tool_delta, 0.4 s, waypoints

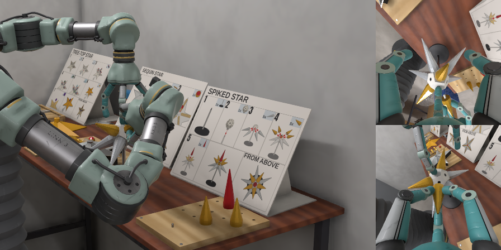R -142 387 1510, -37 44 82, 67 74 -9, 18, tips 0 -17 146, 15 8 146, -15 9 146. L -175 391 1651, 0 100 -4, 86 2 50, 115, tips 0 65 147, 56 -32 147, -58 -33 146. Base. Camera 595, 0 25 97, 100 0 0

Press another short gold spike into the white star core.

R502503527501499500499t500527483i468481474m533479472 L500500511498505500496t500500501i500500500m505502503 B500500500
